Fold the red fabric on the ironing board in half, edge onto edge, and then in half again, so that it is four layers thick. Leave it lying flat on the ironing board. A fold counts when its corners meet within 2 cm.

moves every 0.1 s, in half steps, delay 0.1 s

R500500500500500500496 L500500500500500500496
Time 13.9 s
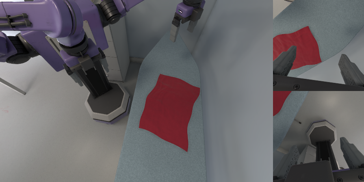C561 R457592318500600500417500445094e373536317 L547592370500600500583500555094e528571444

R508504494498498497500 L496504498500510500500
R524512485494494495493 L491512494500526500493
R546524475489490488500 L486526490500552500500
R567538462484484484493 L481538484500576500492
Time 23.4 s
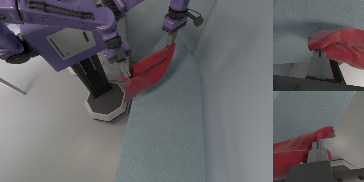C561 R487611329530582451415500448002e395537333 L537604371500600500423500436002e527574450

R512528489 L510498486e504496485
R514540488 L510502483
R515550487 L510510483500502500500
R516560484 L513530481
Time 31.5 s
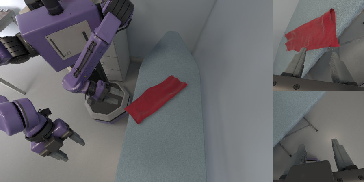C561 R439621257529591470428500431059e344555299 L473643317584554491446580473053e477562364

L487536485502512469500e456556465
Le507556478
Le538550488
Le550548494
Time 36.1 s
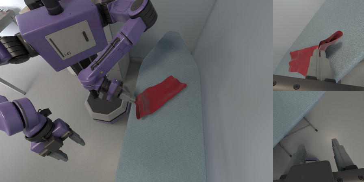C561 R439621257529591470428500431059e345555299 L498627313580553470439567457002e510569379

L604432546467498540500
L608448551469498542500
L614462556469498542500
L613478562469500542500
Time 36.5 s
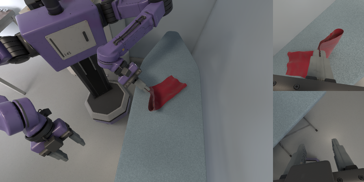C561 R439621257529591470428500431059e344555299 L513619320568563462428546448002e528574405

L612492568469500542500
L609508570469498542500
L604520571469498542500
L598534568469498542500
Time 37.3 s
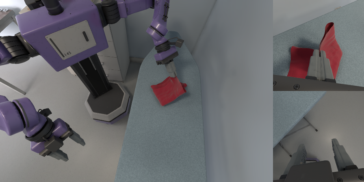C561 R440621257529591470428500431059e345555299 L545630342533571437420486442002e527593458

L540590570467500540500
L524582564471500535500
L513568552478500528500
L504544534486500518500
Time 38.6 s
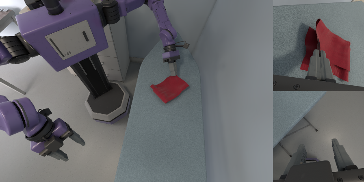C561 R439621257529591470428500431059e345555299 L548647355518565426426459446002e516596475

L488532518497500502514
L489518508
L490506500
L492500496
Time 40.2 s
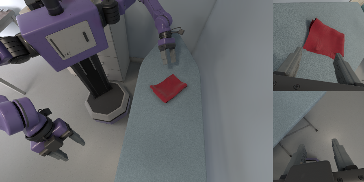C561 R439621258529591470428500431059e345556299 L542634371518564425427458447070e499595489

hold
hold
hold
hold
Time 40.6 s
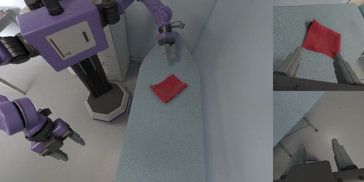C561 R440621257529591470428500431059e345556299 L542631373518564425427458447070e497596490

L505500487510502500500
L510500469519504499495
L518502446533506498500
L525506428543508499493
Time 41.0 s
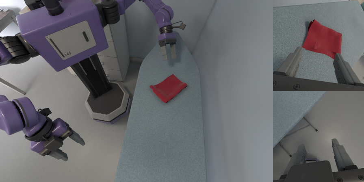C561 R439621258529591470428500431059e345556299 L543631368516572432425464444063e504594486

L527508417548508498500
L528512411550508498497
L527514410552508497500
L527520410552508497497
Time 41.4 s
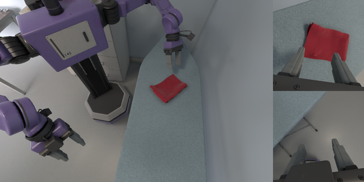C561 R439621258529591470428500431059e344556299 L548633354514588454422481440057e523593465

L527530410551508496500
L528540409548508495500
L529556420538506498500
L528568433526504499500
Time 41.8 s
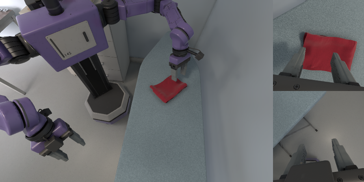C561 R440621257529591470428500431059e344556299 L552639341514596475420496441057e533594438

L525578455513502498500
L517580473
L512570489e500526483
L507556495e499522496
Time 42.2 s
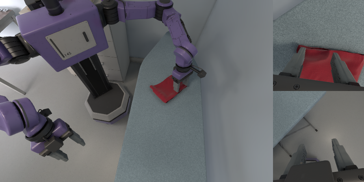C561 R440621257529591470428500431059e345556299 L555651335514597481419500441057e534597429

L503534498e499518498
L502518499500500500497
L500506500500500500496
hold
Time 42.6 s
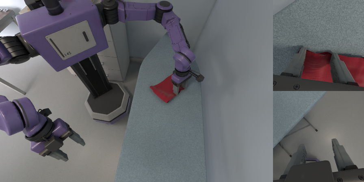C561 R439621258529591470428500431059e345555299 L555655335514597480419500441053e534599428

L500502500500500500503
hold
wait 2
L501488502
L500470503
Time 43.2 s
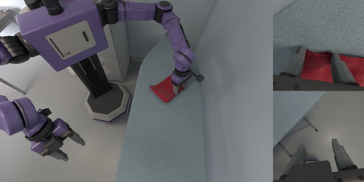C561 R439621257529591470428500431059e345555299 L555655335514597480419500441056e534599428

L496446508
L493426515500500500504
L493416532
L498416553500500500508
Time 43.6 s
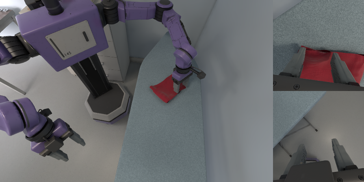C561 R440621257529591470428500431059e345555299 L555647336514597480419500441060e534596431

L505424575
L510432593500500500508
L515442607
L517450610501500502504
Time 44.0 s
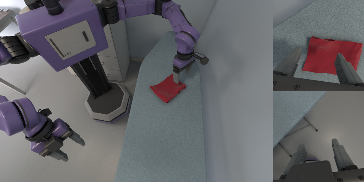C561 R440621257529591470428500431059e345555299 L555635348514597480419500441076e532592443

L516460599
L512472580
L506484550
L503494525
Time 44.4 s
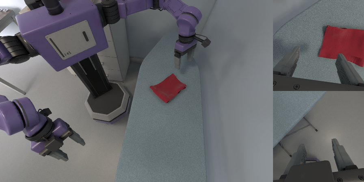C561 R439621258529591470428500431059e345555299 L558628364514597480419500441080e529592454

L501498509
hold
hold
hold
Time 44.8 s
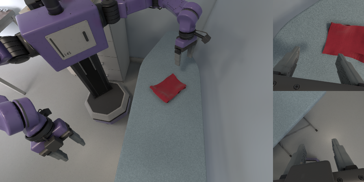C561 R439621257529591470428500431059e345555299 L558628365514597480419500441080e529592455

L491514487500500500476
L479530471499500498460
L465556454500500500460
L459576443500500500460
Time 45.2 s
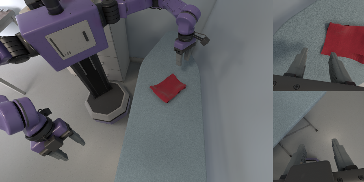C561 R439621258529591470428500431059e345555299 L555633360514597480419500441025e529592453

L460592447500500500461
L467598457
L480596475
L490588490
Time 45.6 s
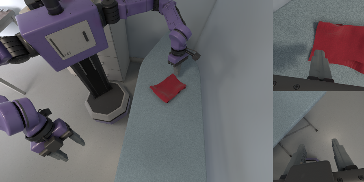C561 R439621257529591470428500431059e345555299 L550648354514597481419500441000e531594448

L498568497
L500546500
L500524500
hold
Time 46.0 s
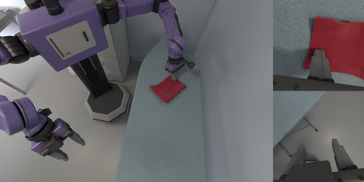C561 R440621257529591470428500431059e345555299 L550656353514597480419500441000e531596447

hold
hold
L497500495e499508496
L495502489
L493502483
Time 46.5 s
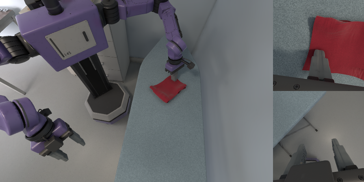C561 R439621258529591470428500431059e345555299 L550656353514597480419500441000e531597447

L494502482
L495502486
hold
hold
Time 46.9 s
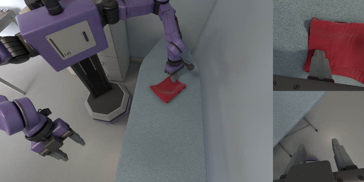C561 R439621257529591470428500431059e345555299 L549656351514597480419500441000e532597445

hold
hold
L499488498
L500472500500500500510
L502446503500500500508
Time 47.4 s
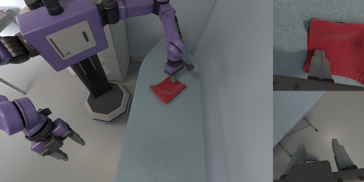C561 R439621257529591470428500431059e345555299 L549655351514597480419500441000e532597445

L507426510500500500522
L517414524
L531410540500500500540
L544412555500500500532
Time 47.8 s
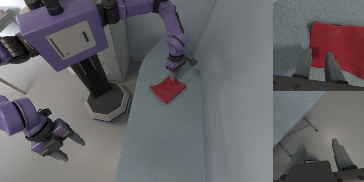C561 R439621257529591470428500431059e345555299 L551642354514597480419500441059e531594447

L551418564500500500521
L546432561
L538448549
L525468531
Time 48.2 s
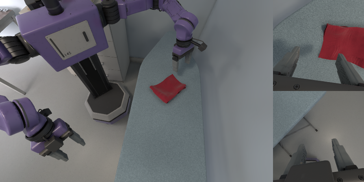C561 R440621258529591470428500431059e345555299 L558631363514597480419500442080e529592454

hold
hold
hold
hold
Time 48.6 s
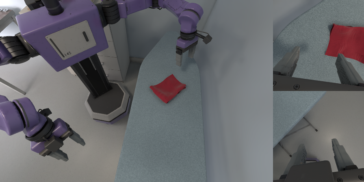C561 R439621257529591470428500431059e345555299 L560629365514597480419500441080e528592455

hold
hold
hold
hold
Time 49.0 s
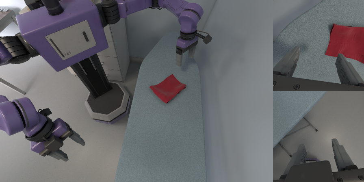C561 R439621257529591470428500431059e345555299 L560629365514597480419500441080e529592455

hold
hold
hold
hold
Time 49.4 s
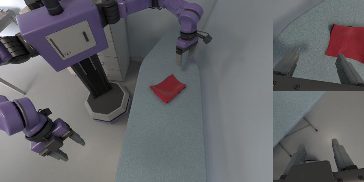C561 R439621257529591470428500431059e345555299 L560629365514597480419500441080e529592455

done
